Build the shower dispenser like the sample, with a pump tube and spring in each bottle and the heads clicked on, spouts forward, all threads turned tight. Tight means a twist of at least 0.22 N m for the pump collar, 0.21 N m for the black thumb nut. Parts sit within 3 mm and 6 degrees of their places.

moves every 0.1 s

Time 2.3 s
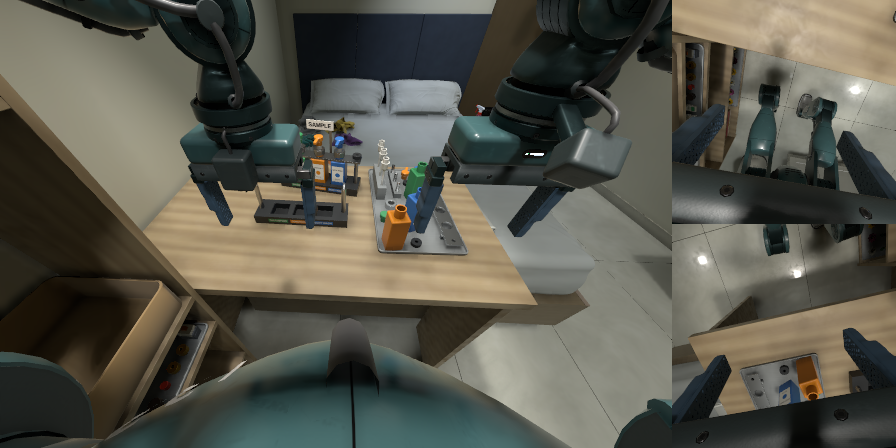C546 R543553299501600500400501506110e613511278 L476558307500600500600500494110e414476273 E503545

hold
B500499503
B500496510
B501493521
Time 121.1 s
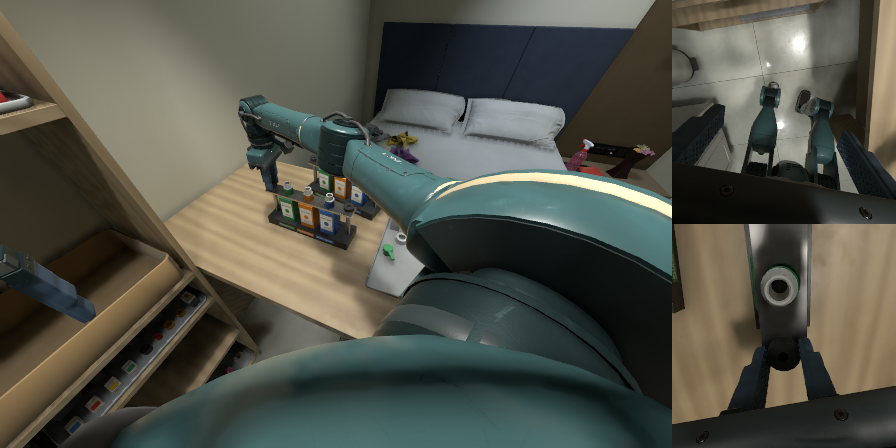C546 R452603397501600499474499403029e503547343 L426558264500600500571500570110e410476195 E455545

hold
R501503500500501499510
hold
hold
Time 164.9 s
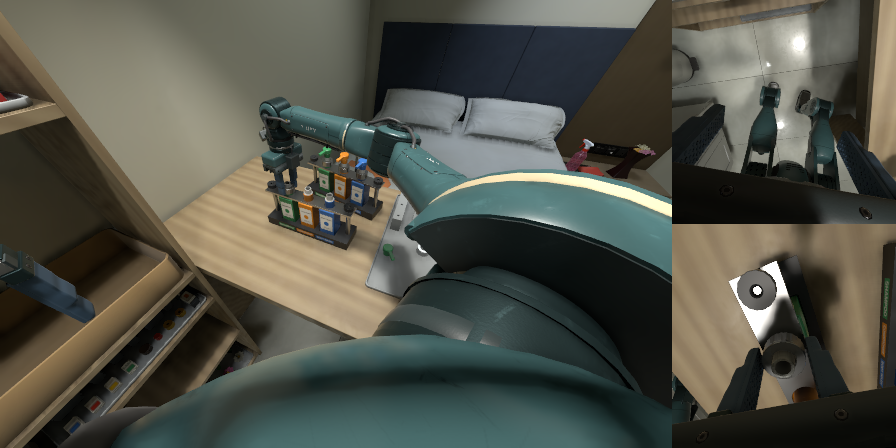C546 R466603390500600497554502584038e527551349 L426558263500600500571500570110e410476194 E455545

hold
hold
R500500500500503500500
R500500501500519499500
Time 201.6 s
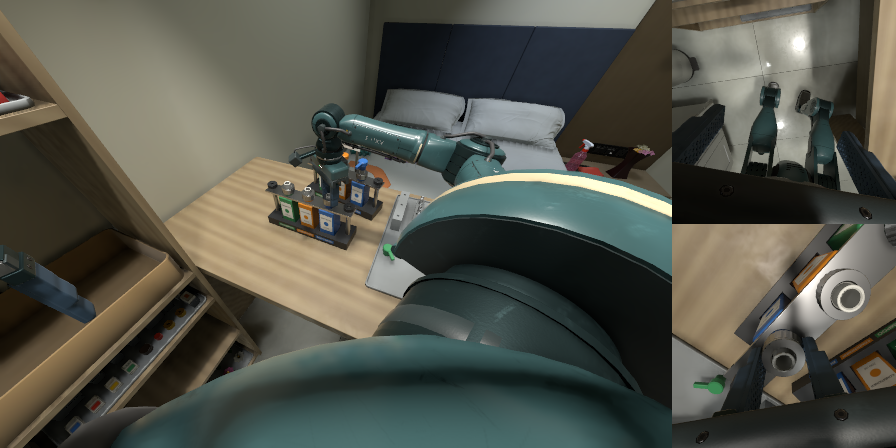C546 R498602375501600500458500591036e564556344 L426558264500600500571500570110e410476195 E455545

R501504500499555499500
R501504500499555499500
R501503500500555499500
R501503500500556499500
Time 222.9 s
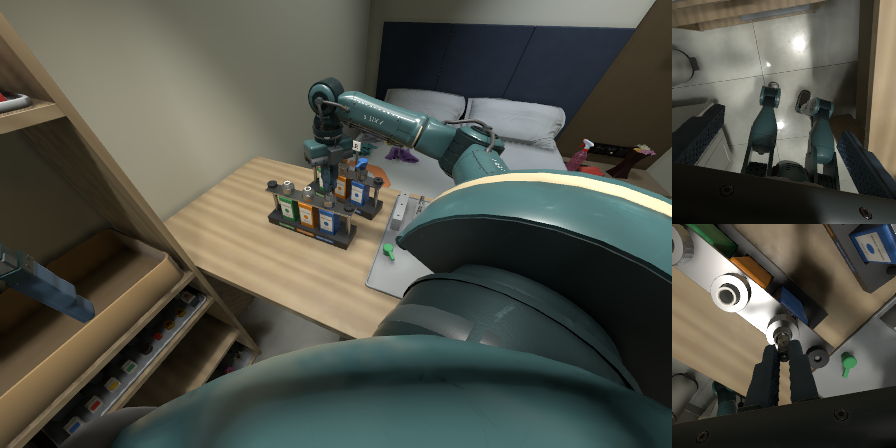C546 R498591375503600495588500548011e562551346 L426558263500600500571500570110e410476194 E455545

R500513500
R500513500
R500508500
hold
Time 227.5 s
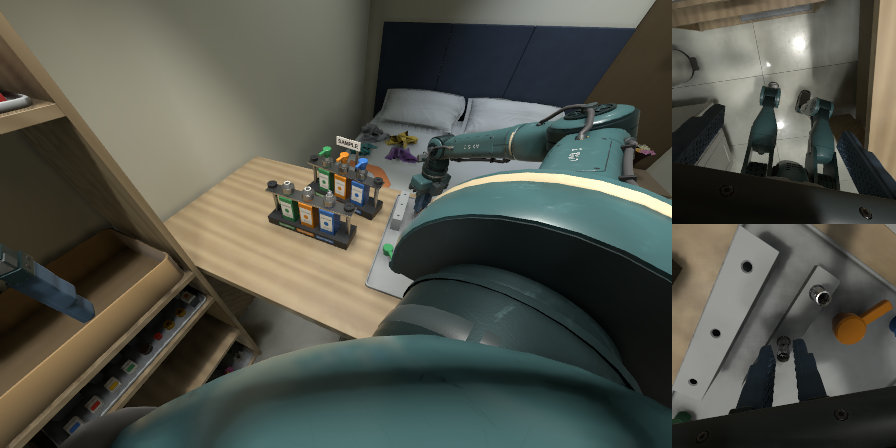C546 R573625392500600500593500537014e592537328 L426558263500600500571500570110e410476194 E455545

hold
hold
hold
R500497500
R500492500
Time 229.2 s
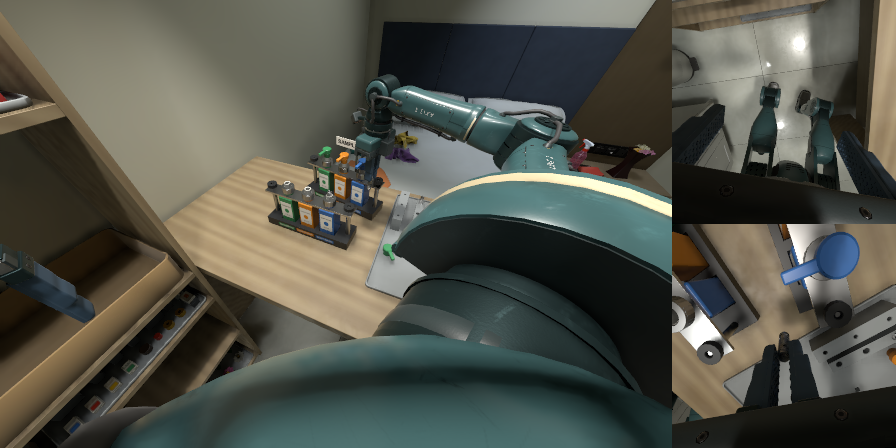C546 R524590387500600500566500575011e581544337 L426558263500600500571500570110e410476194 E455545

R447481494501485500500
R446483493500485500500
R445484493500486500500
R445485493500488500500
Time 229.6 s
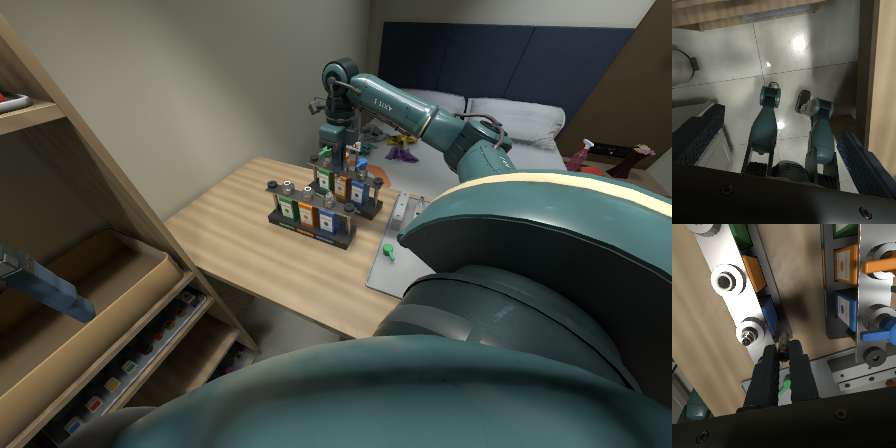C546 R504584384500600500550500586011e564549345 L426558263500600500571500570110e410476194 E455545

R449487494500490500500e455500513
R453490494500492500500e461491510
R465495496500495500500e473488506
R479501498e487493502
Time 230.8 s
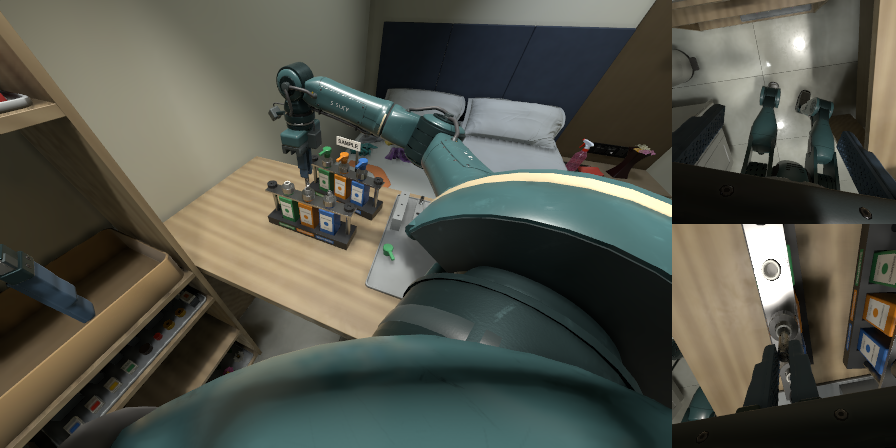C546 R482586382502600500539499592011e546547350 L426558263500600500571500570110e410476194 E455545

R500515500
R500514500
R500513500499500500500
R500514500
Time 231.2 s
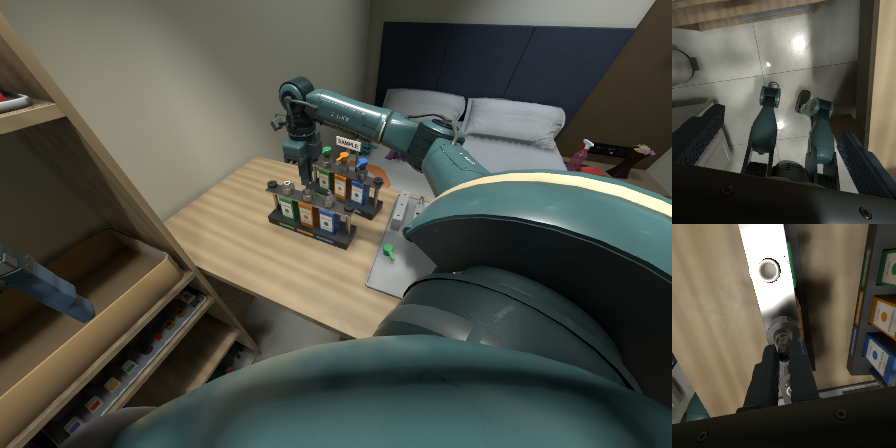C546 R482592382502600499539500592011e546549350 L426558263500600500571500570110e410476194 E455545

R500513500
R500512500
R500507500
R500503500
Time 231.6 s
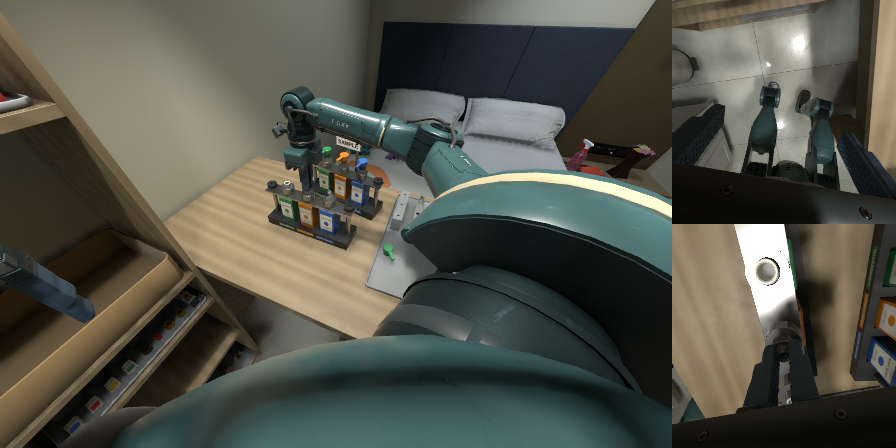C546 R482596382502600499539500592011e546551350 L426558264500600500571500570110e410476195 E455545

hold
hold
R500501500500500500517
hold
hold
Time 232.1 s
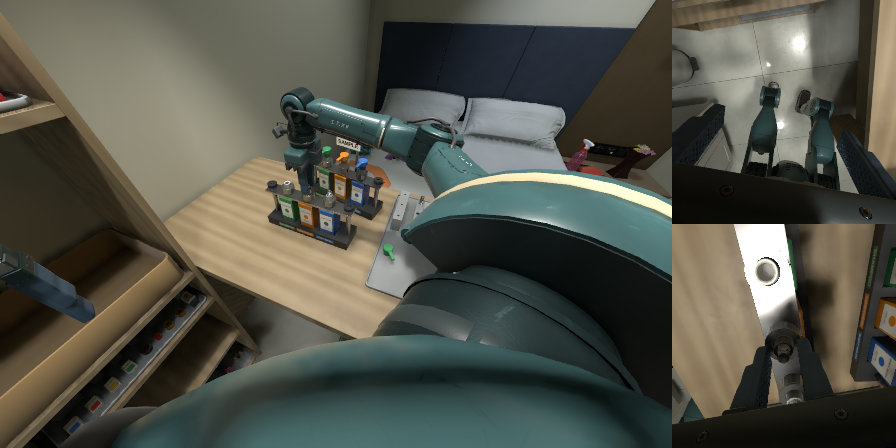C546 R482596382502600499539500592026e546551349 L426558263500600500571500570110e410476194 E455545

hold
R500497500
R500492500
R505482502500501500500
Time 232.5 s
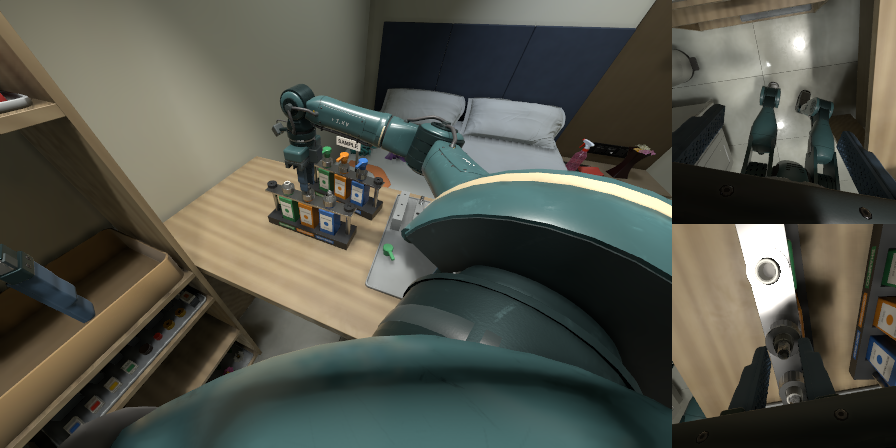C546 R482595382502600499539500592028e546551349 L426558263500600500571500570110e410476194 E455545

R515471504500504500500
R528470507500508500500
R542477510500510500500
R550488512500512500500
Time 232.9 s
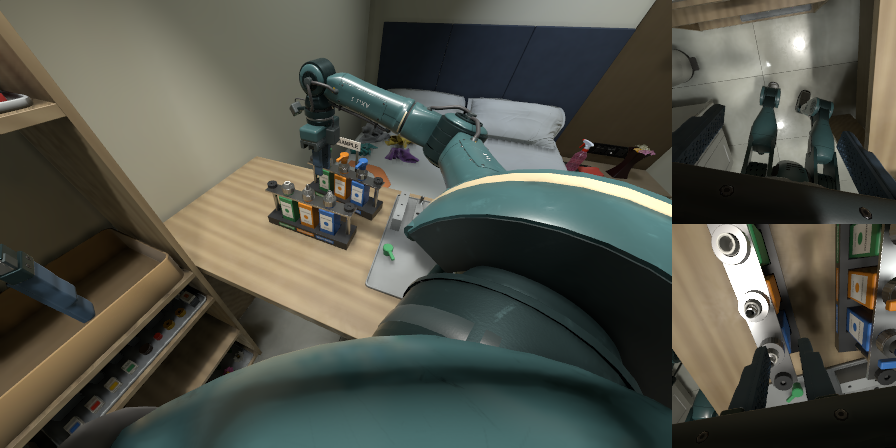C546 R496583386502600499550500587028e554546349 L426558263500600500571500570110e410476194 E455545

R553495514500514500500
R552501514500515500500
R553504513500516500500
R554507513500516500500
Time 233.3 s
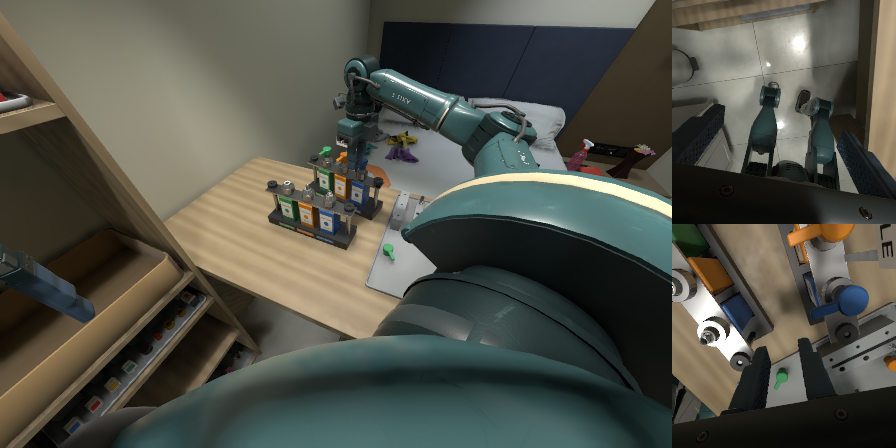C546 R516583390501600499566500575028e570544343 L426558263500600500571500570110e410476194 E455545

R552509513500516501500
R552512514501517500500
R551514514501517500500
R551516513500517500500
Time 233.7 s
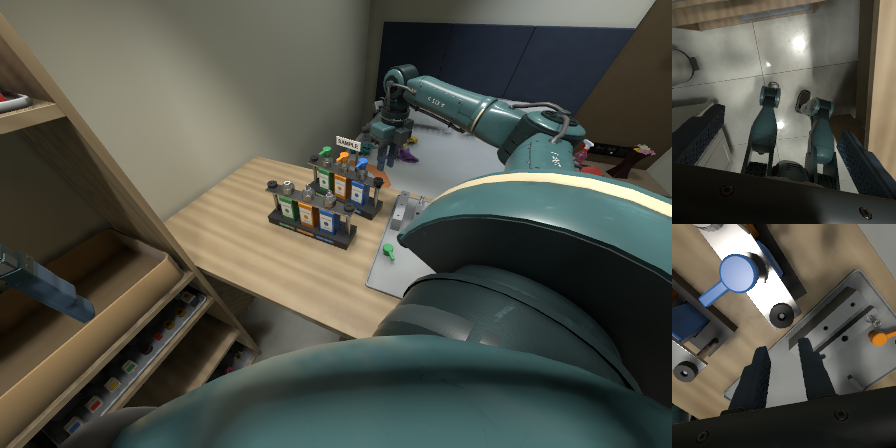C546 R541589397500600499584500554028e582542337 L426558263500600500571500570110e410476194 E455545

R551517513500517500500
R550519512500516500500
R549522512500515500500
R547525512501514500500
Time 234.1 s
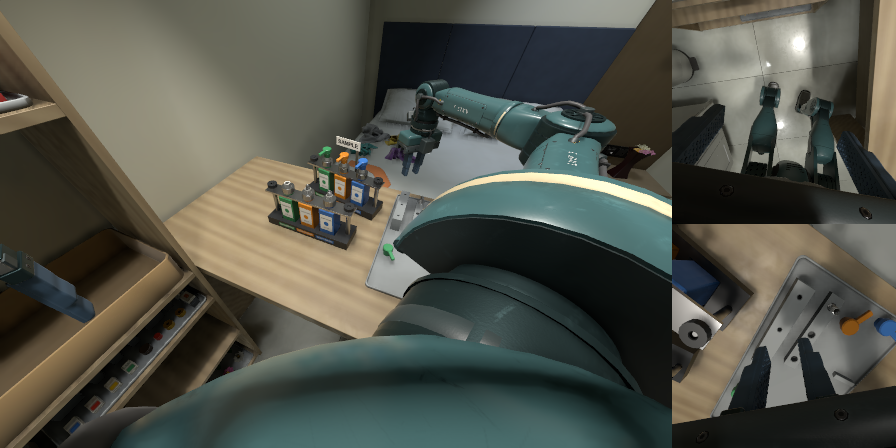C546 R562598402500600499595500532028e588540332 L426558263500600500571500570110e410476194 E455545

R546529512501513500500
R539531510501510500500
R530534508500508500500
R519530505500505500500
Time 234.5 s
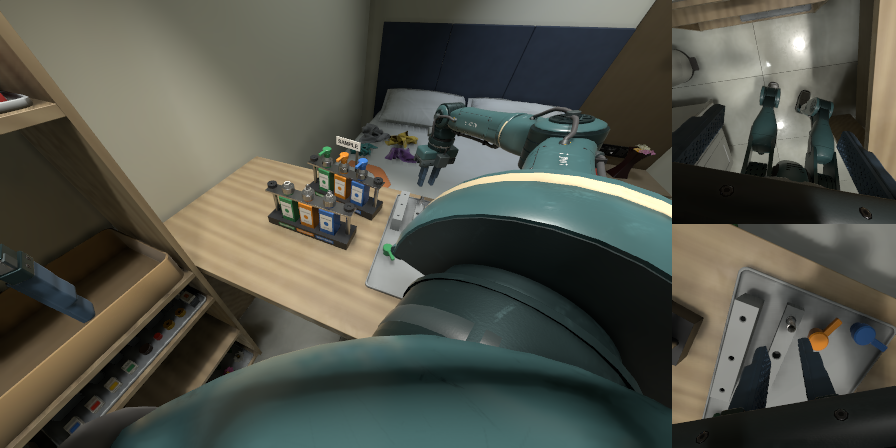C546 R578611405499600500598501519028e587541332 L426558263500600500571500570110e410476194 E455545

R508521502
R503512500501501499500
hold
R500500500
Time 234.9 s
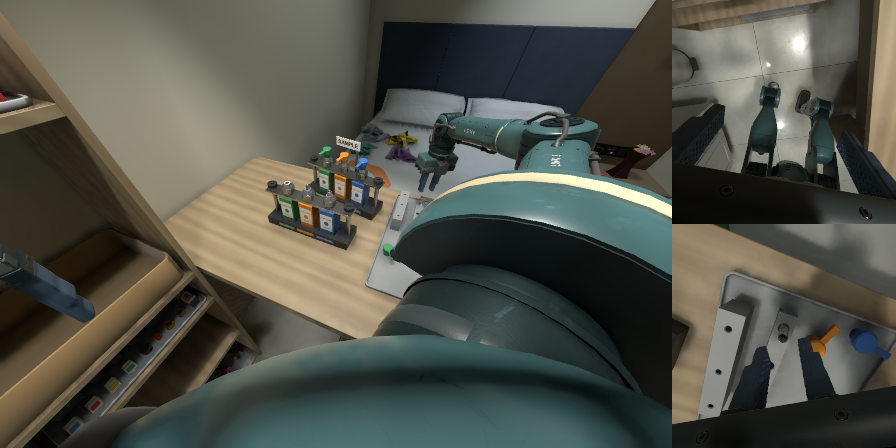C546 R579615406500600501599500517028e586542333 L426558263500600500571500570110e410476194 E455545

hold
hold
R499508500499500500500
R499517500
R500520500
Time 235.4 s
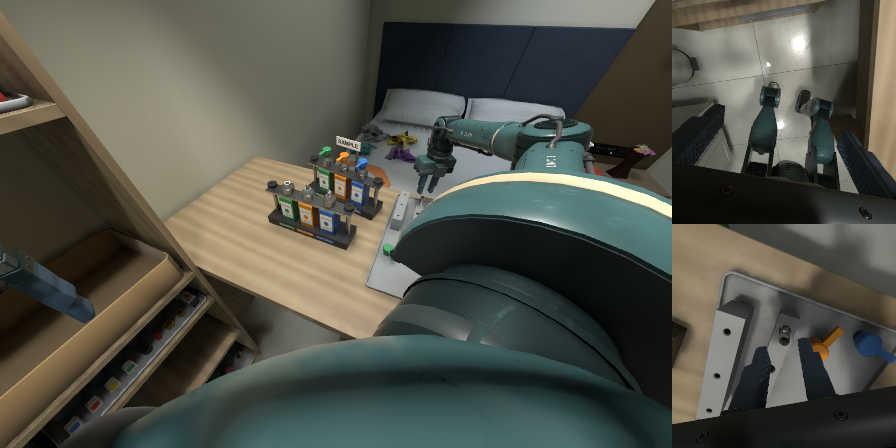C546 R579619406500600500598500517028e585544334 L426558263500600500571500570110e410476194 E455545

R501518500
R500514500
R500510500
R500506500
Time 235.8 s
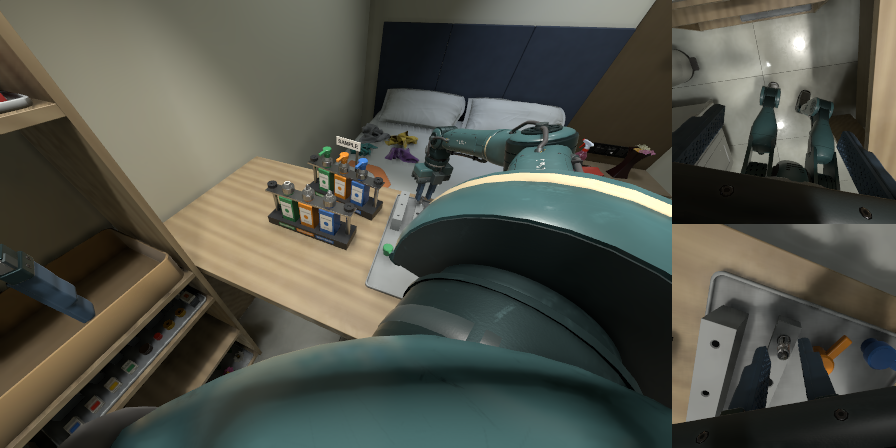C546 R579624406500600500599500517028e583546335 L426558263500600500571500570110e410476194 E455545

R500502500
hold
hold
R500499500500500500481
hold
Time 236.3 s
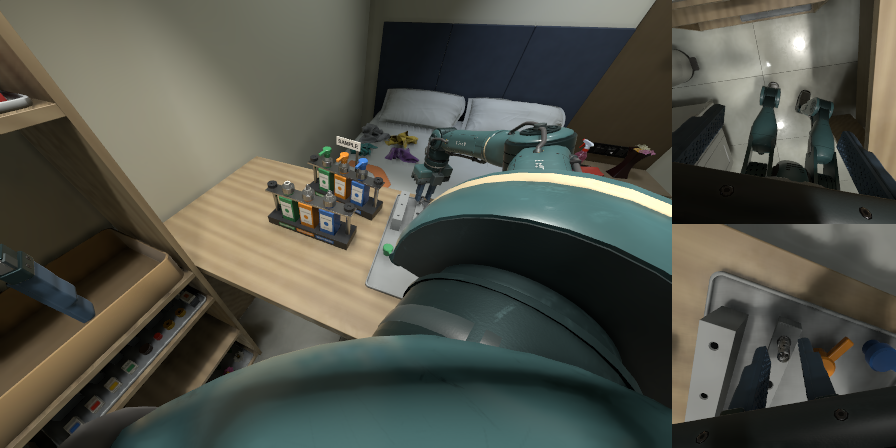C546 R579625406500600500598500517024e583546335 L426558263500600500571500570110e410476194 E455545

R500500500
hold
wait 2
R500498500
R500493500
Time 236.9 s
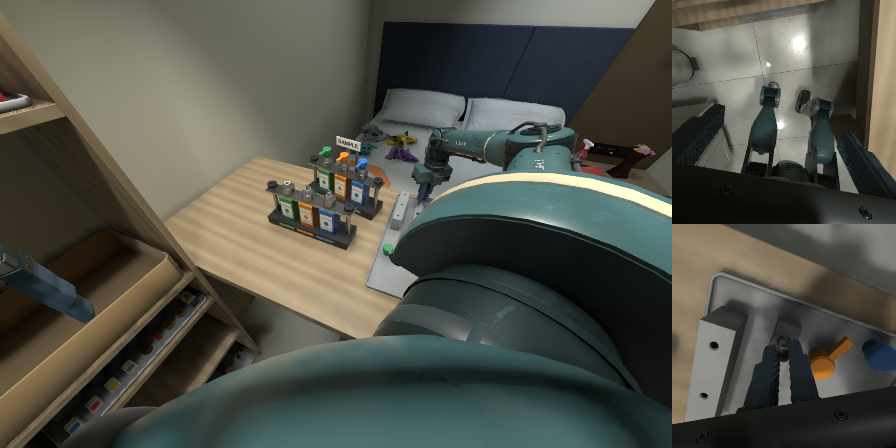C546 R579625406500600500598500517011e583546335 L426558263500600500571500570110e410476194 E455545

R500482500
R500469500
R499458500500498500500
R497451500499495500500
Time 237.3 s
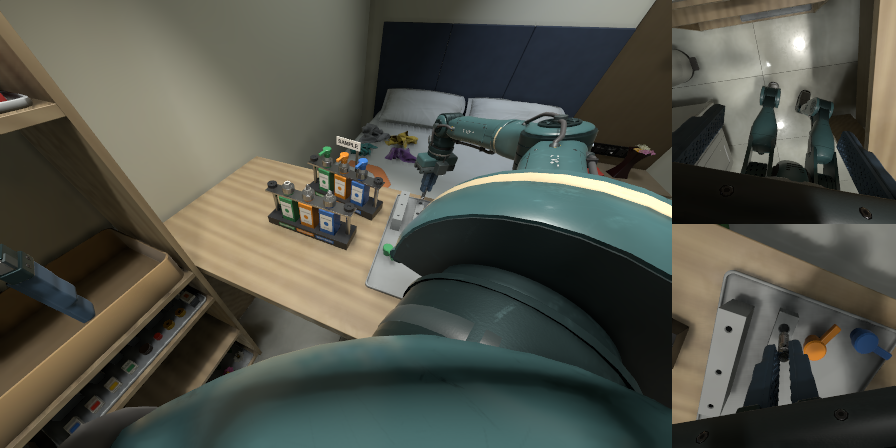C546 R579613406500600500598500518011e586542333 L426558263500600500571500570110e410476194 E455545

R488451498499493500500
R476457496500492500500
R465463495500491500500
R458469494500491500500
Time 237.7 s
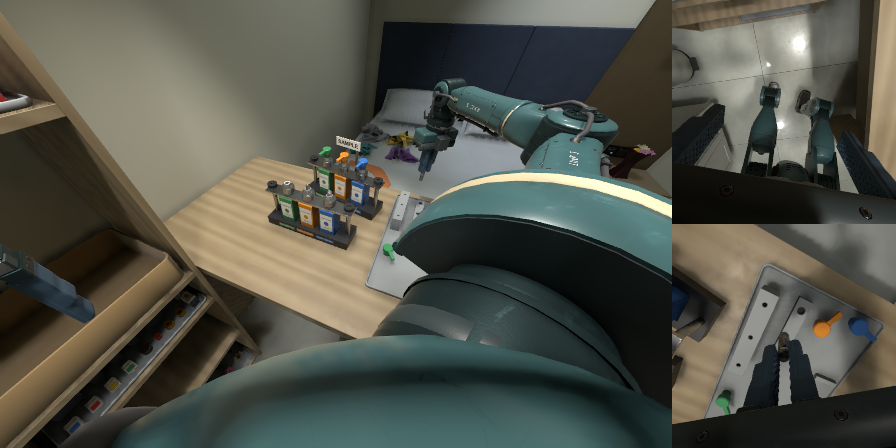C546 R570594404500600500596500529011e588540332 L426558263500600500571500570110e410476194 E455545

R454474493500490500500
R453477492500489500500
R452479492499488501500e485503512
R450481493499488501500e482502515
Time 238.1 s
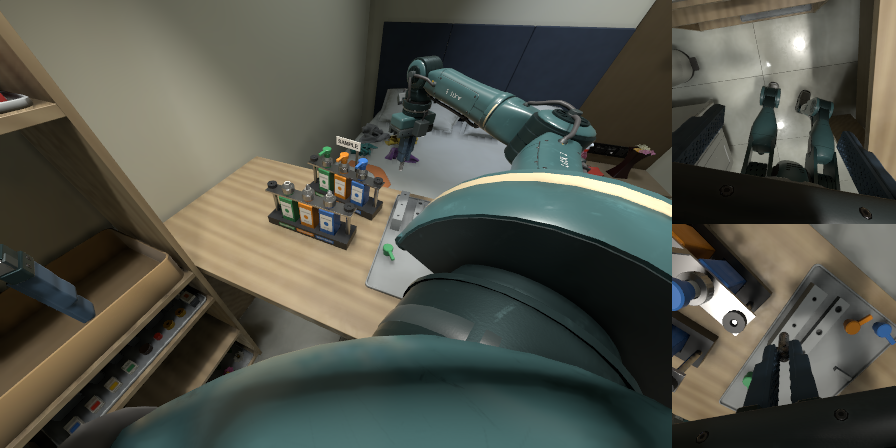C546 R550584401500600500590500544011e583541336 L426558264500600500571500570110e410476195 E455545

R450483493500488500500
R449484492500487500500
R450486492500487500500
R449488492500487500500
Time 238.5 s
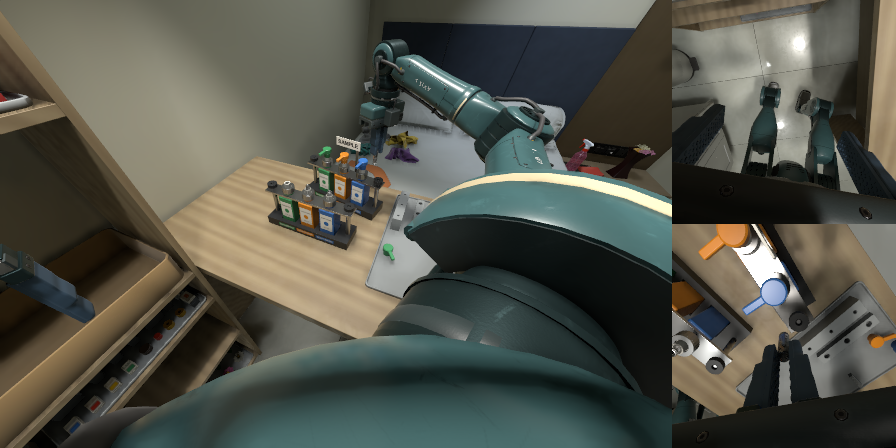C546 R531578399500600500581500558011e572542342 L426558263500600500571500570110e410476194 E455545

R449489492500488500500
R448490492500488500500
R448491492500488500500
R448494492499488500500
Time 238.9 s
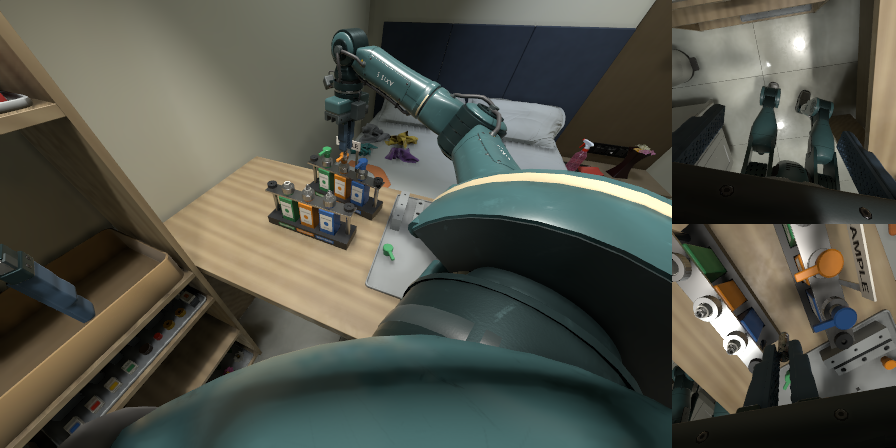C546 R509573396500600500569500572011e557542348 L426558263500600500571500570110e410476194 E455545

R448496492500489500500e464491508
R448497492500490501500
R448500492500491501500
R448506492500491500500
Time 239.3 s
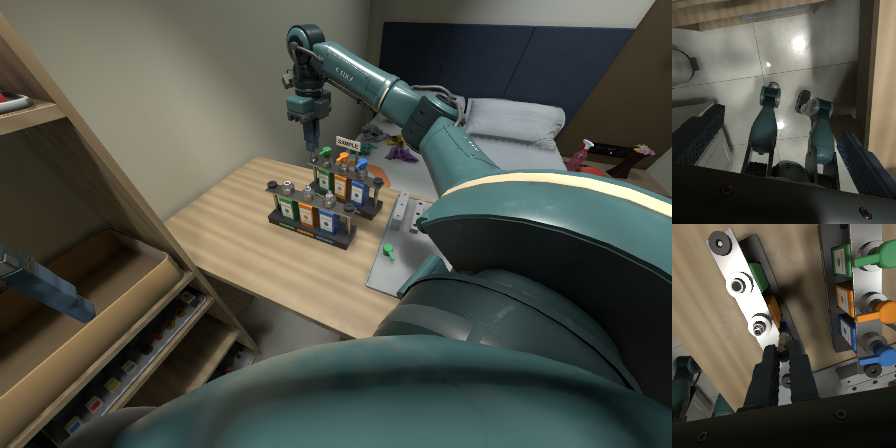C546 R484572392500600499556501583011e541540351 L426558264500600500571500570110e410476195 E455545

R453512493500493500500
R462518494500494500500
R475520496
R488518498
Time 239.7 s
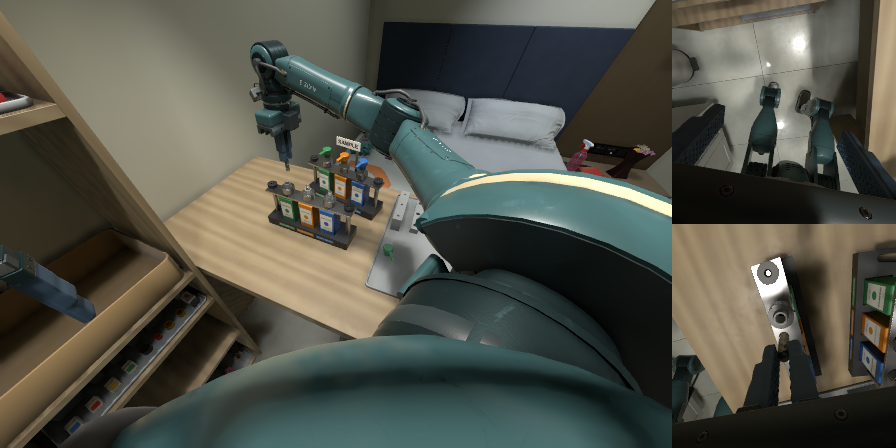C546 R467578390501600499548501588011e527541350 L426558263500600500571500570110e410476194 E455545

R497511500501500501500
R500505501
R500501500
hold
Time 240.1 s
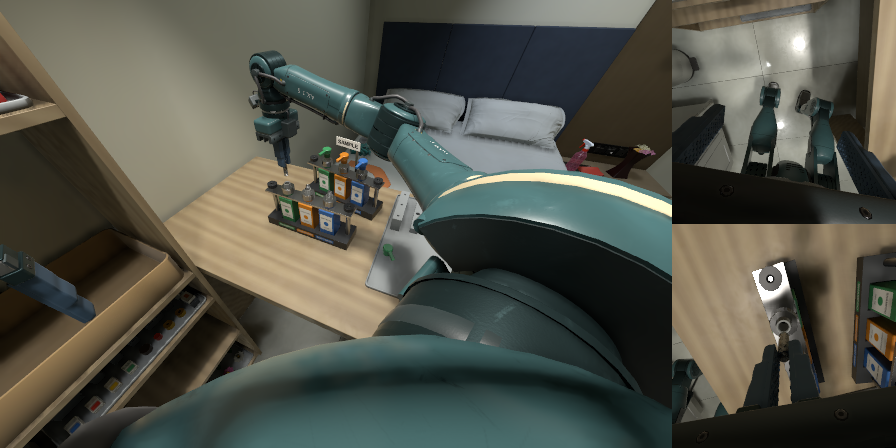C546 R466581390500600500548500588011e527543350 L426558263500600500571500570110e410476194 E455545

hold
R500506500500500499500
R499513500
R499517500500500499500
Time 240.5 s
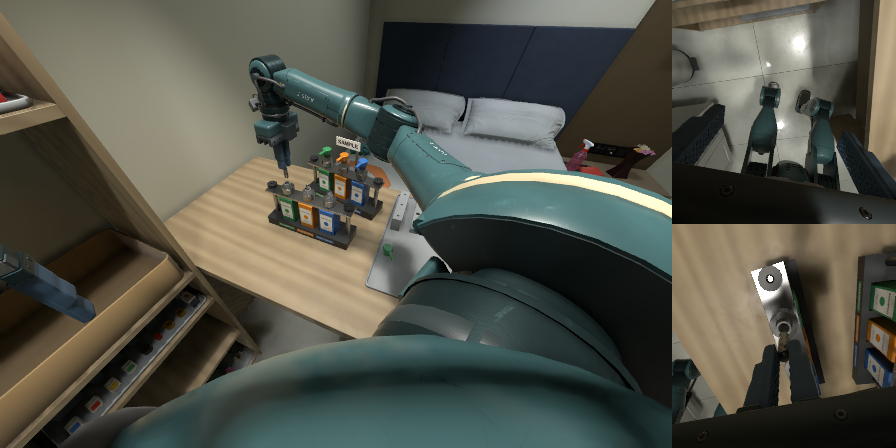C546 R466584390501600500548500588011e527544350 L426558263500600500571500570110e410476194 E455545

R500517501500500499500
R500515500
R500514500
R500513500
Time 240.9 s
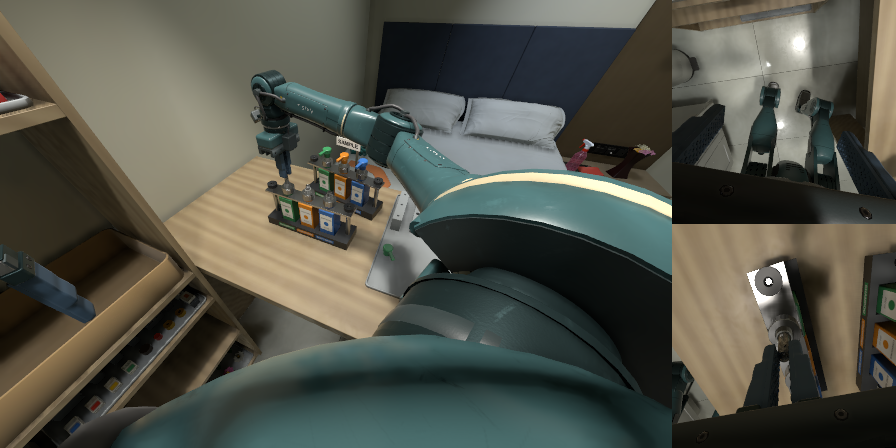C546 R466591390502600500548499588011e527547350 L426558263500600500571500570110e410476194 E455545

R500513500
R500513500
R500512500
R500508500
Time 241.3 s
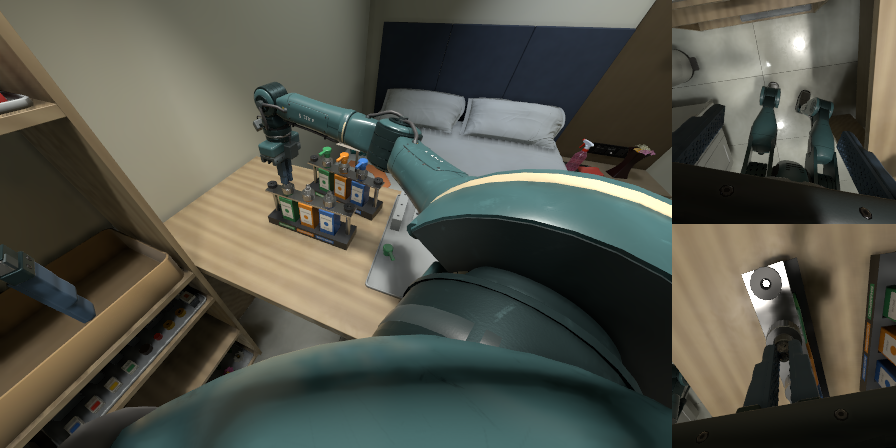C546 R466596390502600500548499588011e527549350 L426558263500600500571500570110e410476194 E455545

hold
hold
R500501500500500500535
hold
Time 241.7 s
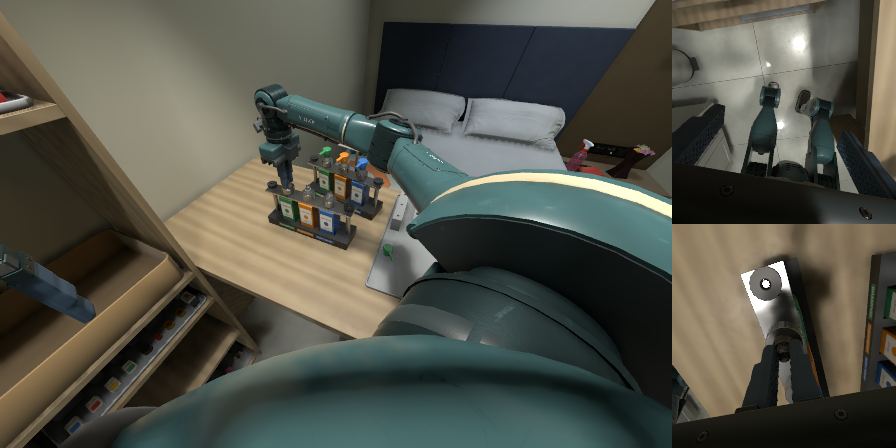C546 R466597390502600500548499588017e527549350 L426558263500600500571500570110e410476194 E455545

hold
hold
hold
hold
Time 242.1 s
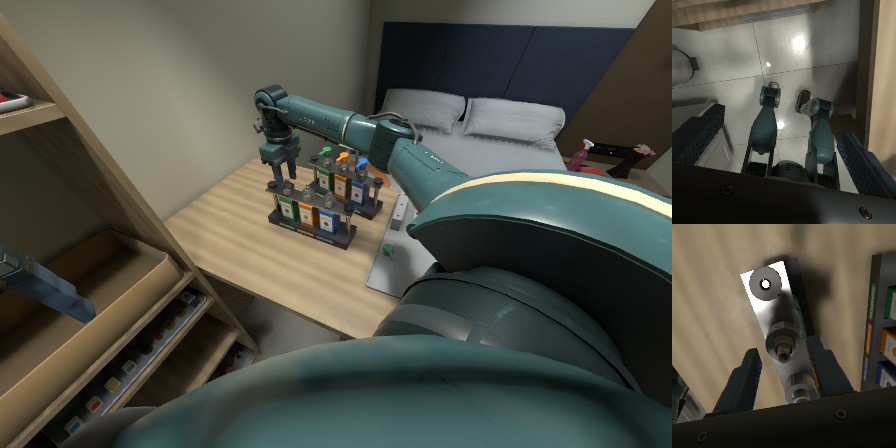C546 R466597390502600500548499588046e527549350 L426558263500600500571500570110e410476194 E455545

hold
R500495500
R502490500
R511482495500503500500
R523478489500506500500
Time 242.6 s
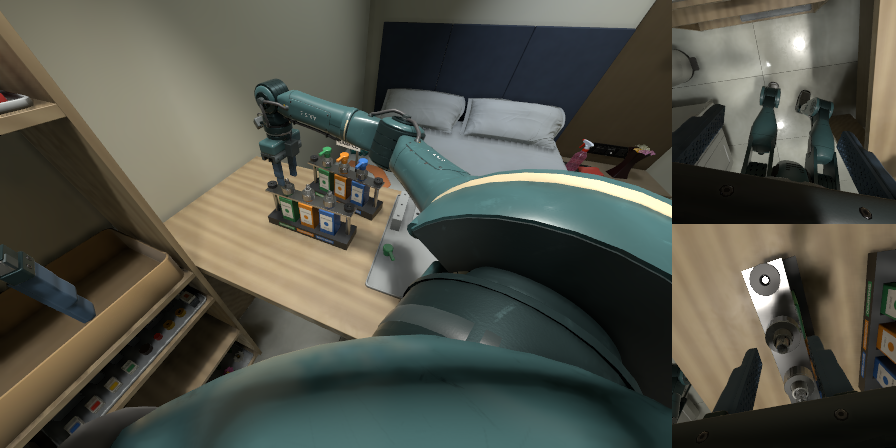C546 R467594390502600500548499587046e530548350 L426558263500600500571500570110e410476194 E455545

R536484483500509500500
R544494479499511500500
R547502478499513500500
R546506478499514500500
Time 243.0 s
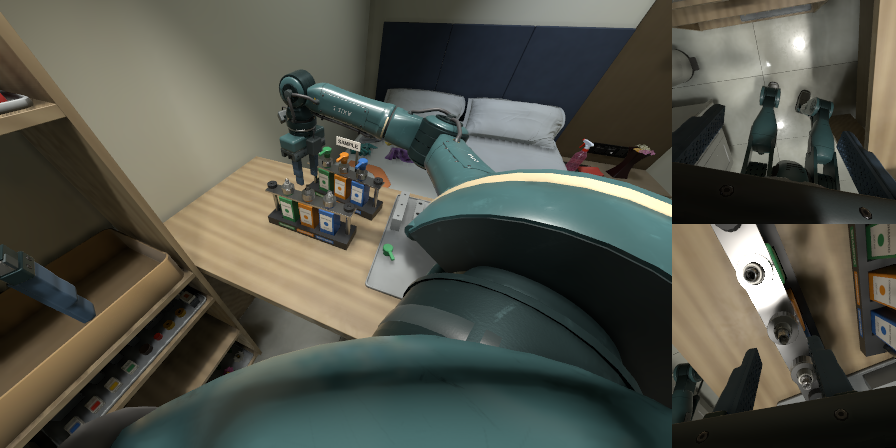C546 R485589381501600500562499578046e550548349 L426558263500600500571500570110e410476194 E455545

R546509477499516500500
R546511477499517500500
R546513478499517500500
R545515478500517500500
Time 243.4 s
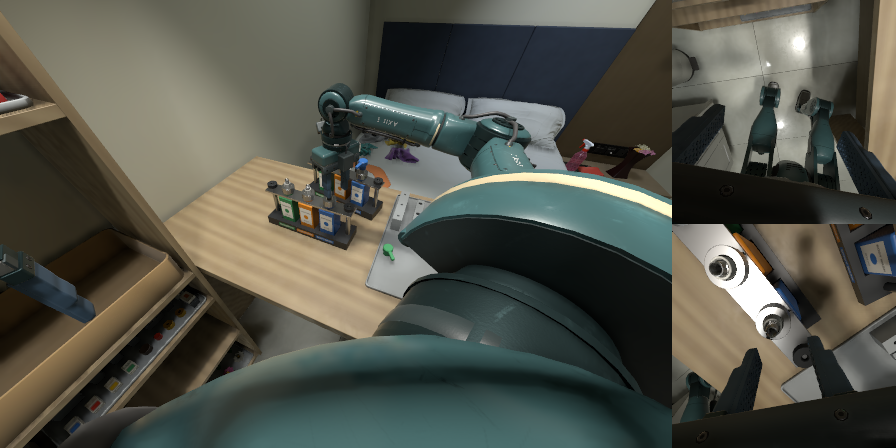C546 R504593371501600500579500561046e572546342 L426558263500600500571500570110e410476194 E455545

R544517479500517500500
R543518479499516500500
R543521480499516500500
R542524480500515500500
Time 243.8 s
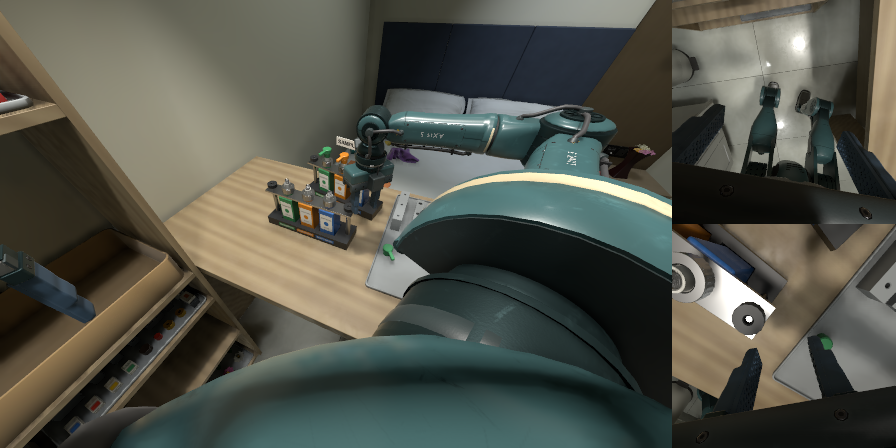C546 R523601362500600500592500540046e589539330 L426558263500600500571500570110e410476194 E455545

R540527481500514500500e526481472
R536530483500512500500
R528532487500509500500
R520532490500506500500
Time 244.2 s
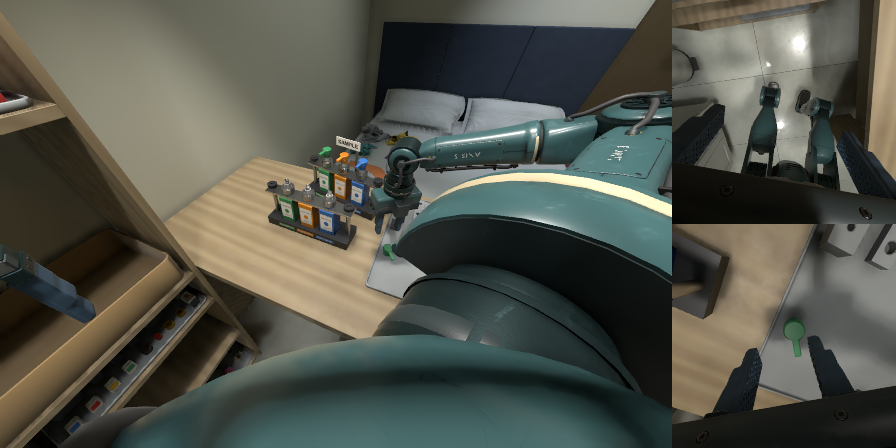C546 R537612355500600500597500524046e598531320 L426558263500600500571500570110e410476194 E455545

R511525495
R505516498499502500500
R500507500
R500503500500500500500
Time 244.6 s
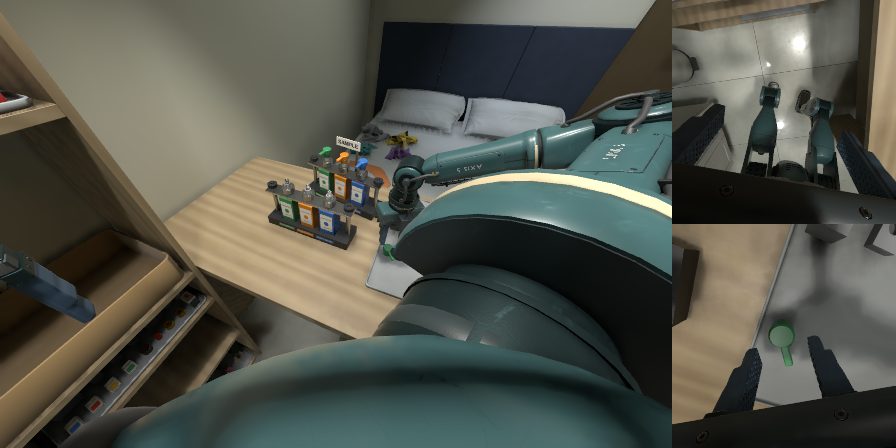C546 R541621353500600499598500520046e598531320 L426558263500600500571500570110e410476194 E455545

hold
hold
R498508500
R498517501
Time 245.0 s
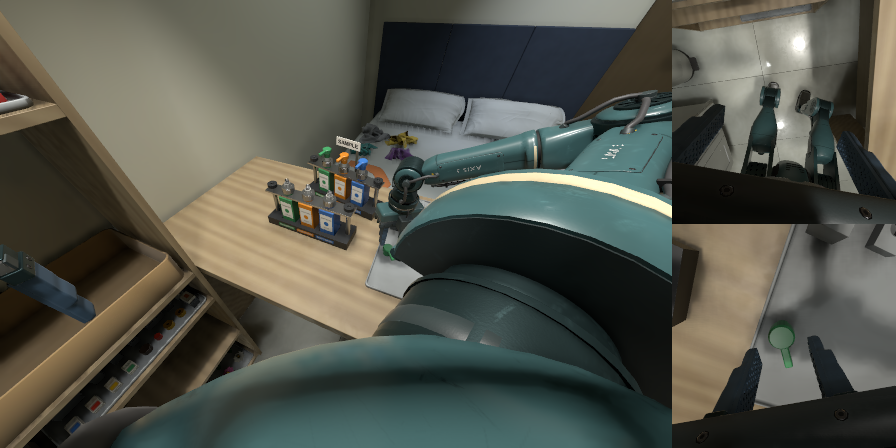C546 R541622353500600500598500520046e598532321 L426558263500600500571500570110e410476195 E455545

R498521501
R500520501
R500516500
R500511500501500500500
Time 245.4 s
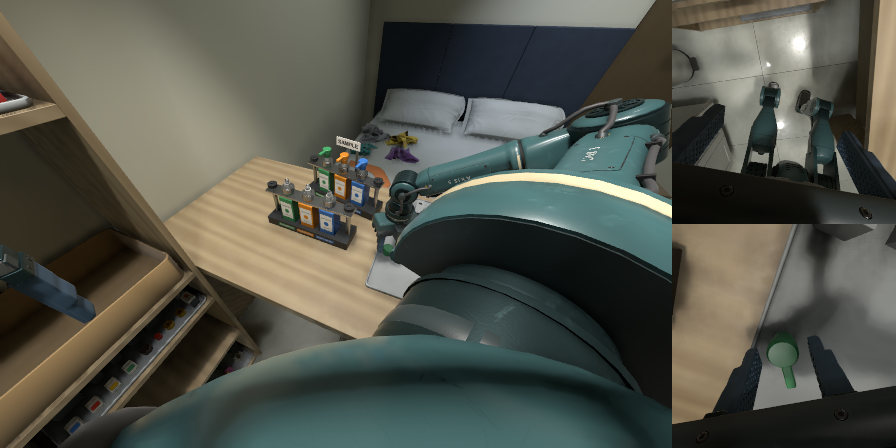C546 R540631353500600499598500520046e595534324 L426558263500600500571500570110e410476194 E455545

R499506500
R500502500
hold
hold
R500500500500500500473
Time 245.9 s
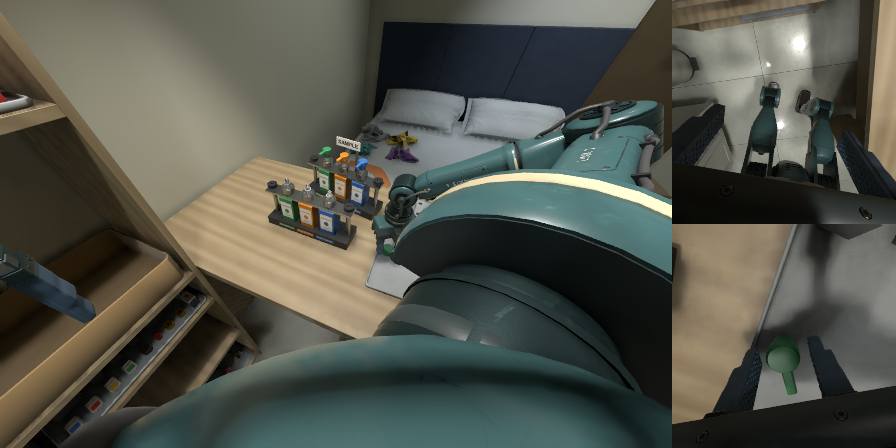C546 R540632353500600500598500520046e595535325 L426558263500600500571500570110e410476194 E455545

hold
hold
hold
hold
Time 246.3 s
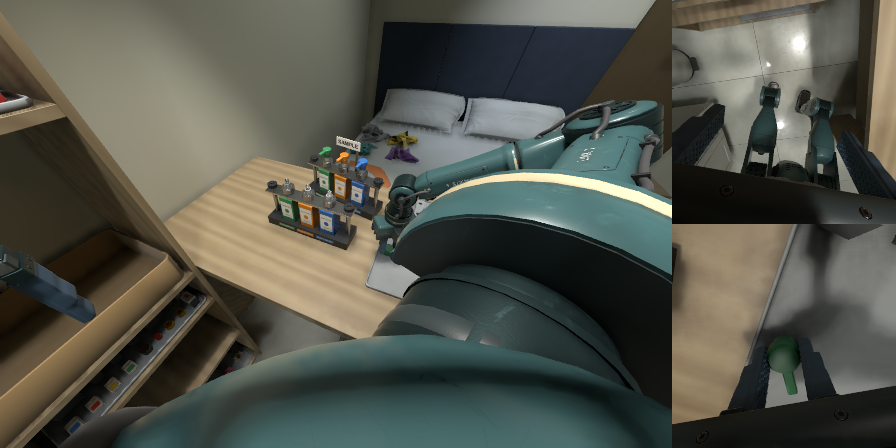C546 R540632353500600500598500520029e595535325 L426558263500600500571500570110e410476194 E455545

hold
R500499500
R500495500
R500488500
R500473500500501500500
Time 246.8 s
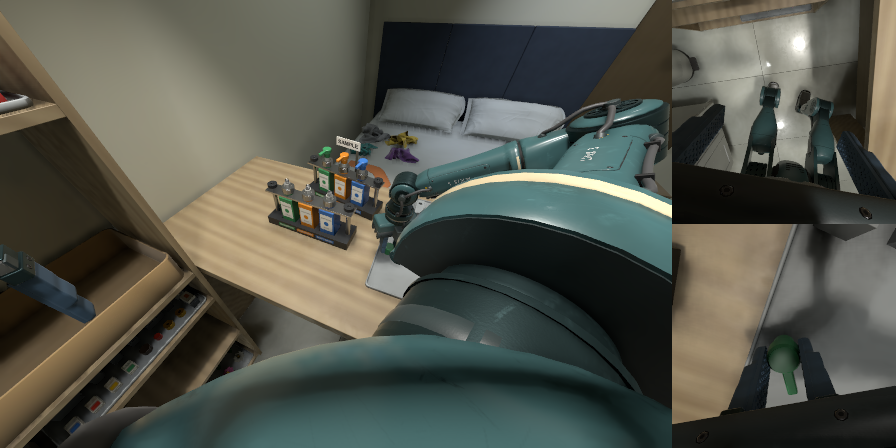C546 R540630353500600500598500520028e596534324 L426558263500600500571500570110e410476194 E455545

R499460500500503500500
R494453503500505500500
R487453506499506500500e503501496
R478457511499508500500e494510508
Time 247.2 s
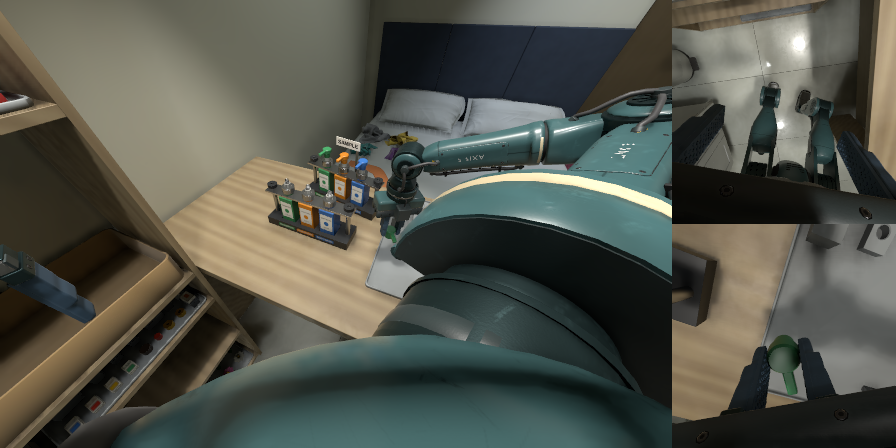C546 R538611354500600500599500514028e599531320 L426558263500600500571500570110e410476195 E455545

R469462515499509500500
R463466518499510500500
R460470519500510500500
R459474520500511500500
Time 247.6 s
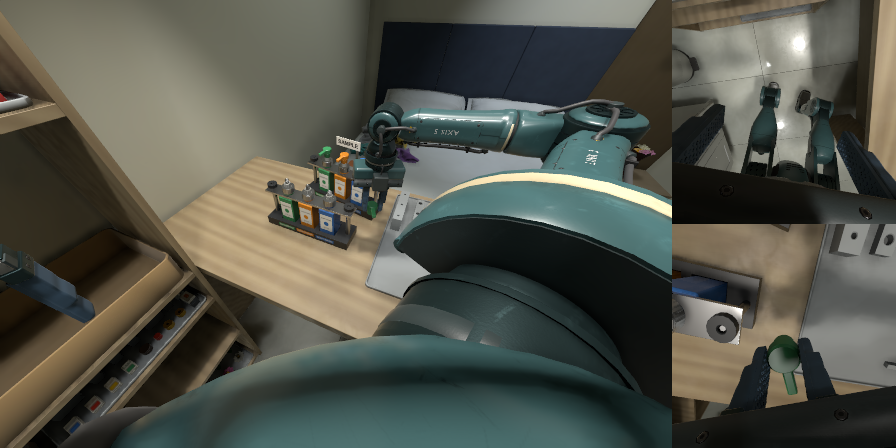C546 R523596362500600500600500499028e590538330 L426558263500600500571500570110e410476194 E455545

R459477520500511500500
R458479520500511500500
R456480521500511500500
R456482522500511500500e453507523
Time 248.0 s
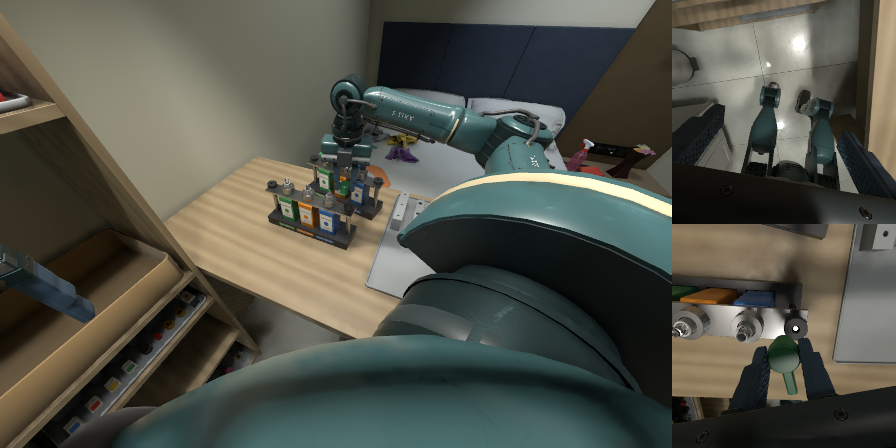C546 R505587371500600499599500483028e572545342 L426558263500600500571500570110e410476194 E455545

R455484522500511500500
R455486522501510500500
R454488521501509500500
R454491522501508500500
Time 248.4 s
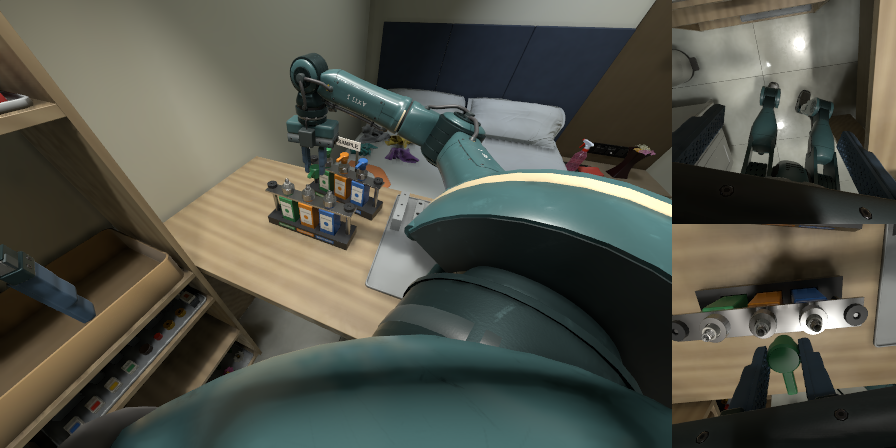C546 R488581379500600499595500469028e550546349 L426558263500600500571500570110e410476194 E455545

R454494522500508500500
R458500520500506500500
R466507517501504500500
R480511511
